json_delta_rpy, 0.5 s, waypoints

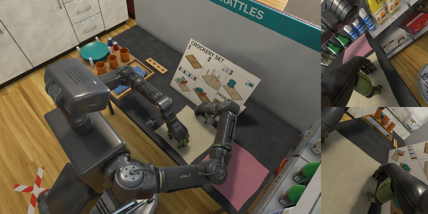R 546 -126 823, -1 0 -100, -3 100 0, 47, tips 15 16 124, 21 78 125, 4 78 125, -13 78 122, -28 80 110. L 344 -136 823, 0 0 -100, -5 100 0, 46, tips 15 -16 124, 21 -77 125, 4 -78 125, -13 -79 121, -28 -80 110. Base. Camera 9 -422 1753, 36 44 -82, 77 -64 0

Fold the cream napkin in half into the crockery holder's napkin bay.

{"right": {"position": {"x": -0.4, "y": 0.3, "z": -11.0}, "rotation": {"roll": 0.3, "pitch": -0.2, "yaw": 0.0}, "grip": 0.48, "thumb": {"thumb_x": 0.1, "thumb_y": -0.2, "thumb_z": 0.0}, "index": {"index_x": 0.0, "index_y": 0.3, "index_z": 0.0}, "middle": {"middle_x": 0.0, "middle_y": -0.5, "middle_z": 0.0}, "ring": {"ring_x": 0.0, "ring_y": -0.2, "ring_z": 0.0}, "little": {"little_x": 0.0, "little_y": 0.1, "little_z": 0.0}}, "left": {"position": {"x": 0.0, "y": 0.1, "z": -10.9}, "thumb": {"thumb_x": 0.1, "thumb_y": 0.8, "thumb_z": 0.2}, "index": {"index_x": 0.5, "index_y": -1.1, "index_z": -0.1}, "middle": {"middle_x": 0.0, "middle_y": -0.3, "middle_z": -0.7}, "ring": {"ring_x": 0.0, "ring_y": 0.2, "ring_z": 0.0}, "little": {"little_x": 0.0, "little_y": -0.1, "little_z": 0.0}}, "base": {"forward": 0.0, "left": -0.1, "turn_left": 0.0}}
